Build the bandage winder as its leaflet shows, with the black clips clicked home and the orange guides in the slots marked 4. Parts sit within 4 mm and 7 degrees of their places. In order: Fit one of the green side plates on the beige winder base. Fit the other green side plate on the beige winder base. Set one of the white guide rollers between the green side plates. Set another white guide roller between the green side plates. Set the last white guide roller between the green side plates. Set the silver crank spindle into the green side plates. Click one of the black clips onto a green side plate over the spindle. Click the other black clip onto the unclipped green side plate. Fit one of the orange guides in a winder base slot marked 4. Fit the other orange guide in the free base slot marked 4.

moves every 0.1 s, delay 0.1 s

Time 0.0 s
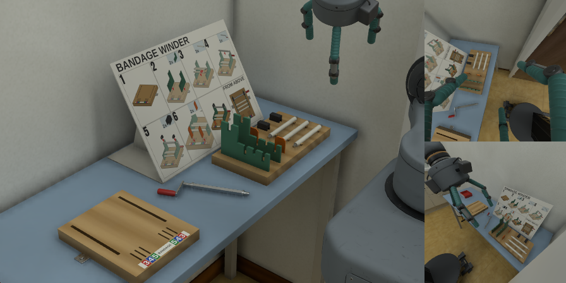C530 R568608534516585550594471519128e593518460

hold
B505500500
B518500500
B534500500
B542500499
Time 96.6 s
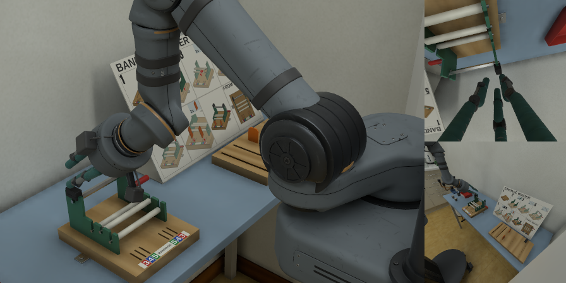C530 R442652491440565547473539412030e494546450

R534501538
R536504539
R536506540e529504539
R536506540e532506537
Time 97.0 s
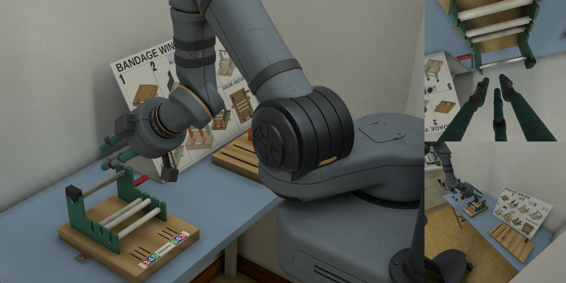C530 R457653508439565546473538412030e505547467

R537506539
R536506540
R535507540
R536506539
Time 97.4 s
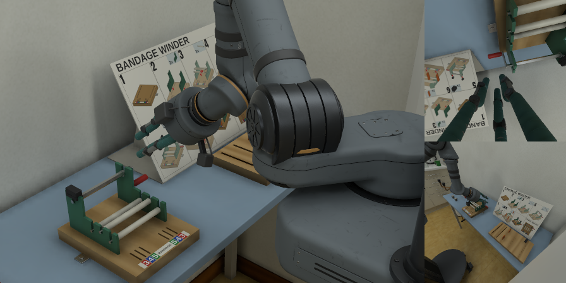C530 R473656524439565546473538412030e519549484

R536506539
R536506540
R536506540
R536506539
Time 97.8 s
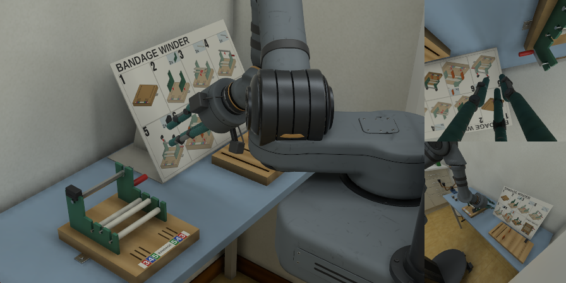C530 R488658541439565546473538412030e533553497

R536505539
R535505539
R536506539
R536506539
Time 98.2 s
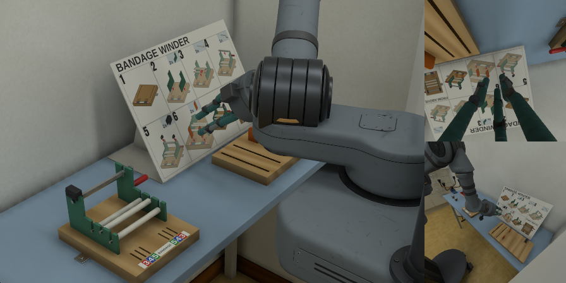C530 R506661560439565546473538411030e546556509

R536506539
R535506539
R536505540
R536505539
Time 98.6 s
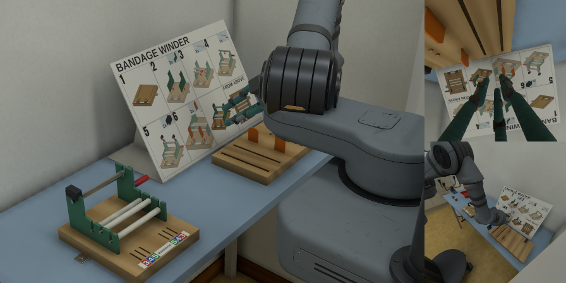C530 R519664575439565546474538411030e558561519

R536506539
R535506539
R536506539
R535507538
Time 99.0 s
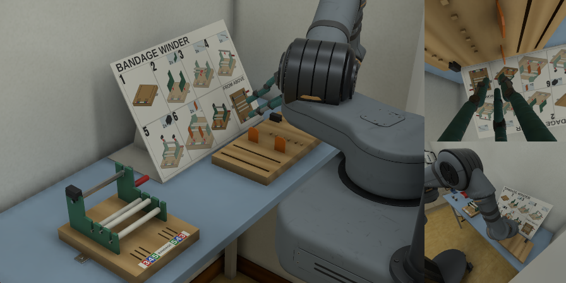C530 R535666592439565546474538411030e570568529

R533507536
R528507531
R519505521
R510503512
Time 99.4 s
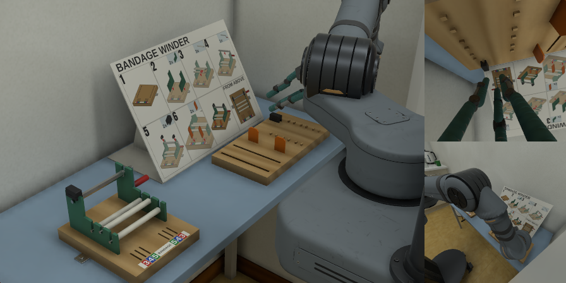C530 R547669605439565546474538411030e579576535

R504501506
R502501504500500500500
hold
R501500501
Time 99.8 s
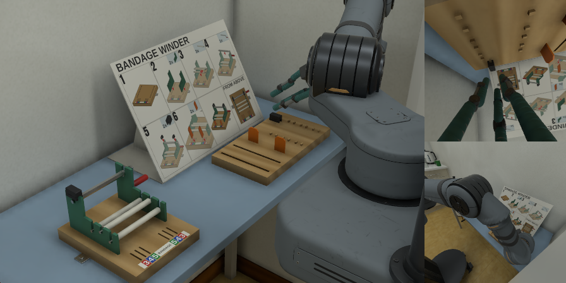C530 R549670607439565546474538411030e581578536

hold
hold
hold
hold
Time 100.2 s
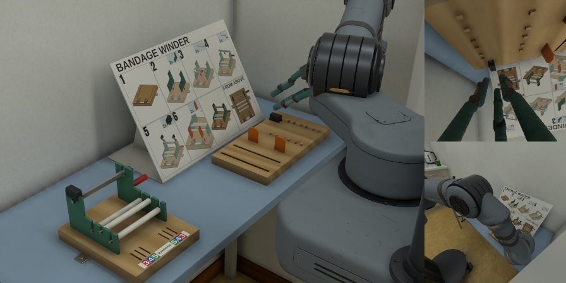C530 R549670607439565546474538411030e580578536

hold
hold
hold
hold
